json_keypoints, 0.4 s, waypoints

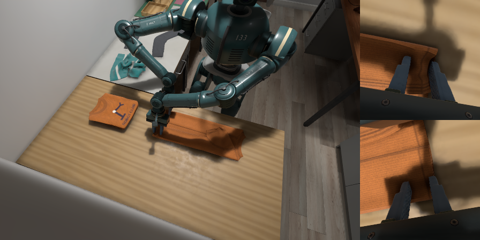R 374 -166 798, 32 7 -95, 22 -98 0, 29. L 502 -138 798, 30 8 -95, 22 -98 -2, 30. Base. Camera 816 183 1673, -43 -25 -87, -52 86 1
{"right": {"points": [335.6, -174.0, 911.9, 368.2, -141.6, 798.4, 379.1, -189.8, 798.4]}, "left": {"points": [466.1, -147.3, 912.3, 507.1, -162.1, 797.7, 496.3, -113.2, 798.5]}, "base": [0.0, 0.0, 0.000]}

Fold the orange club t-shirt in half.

{"right": {"points": [336.3, -171.5, 909.1, 368.6, -141.8, 795.4, 378.0, -183.6, 795.2]}, "left": {"points": [466.4, -144.4, 908.3, 506.2, -154.3, 793.5, 496.8, -112.6, 794.7]}, "base": [-0.1, 0.0, 0.000]}
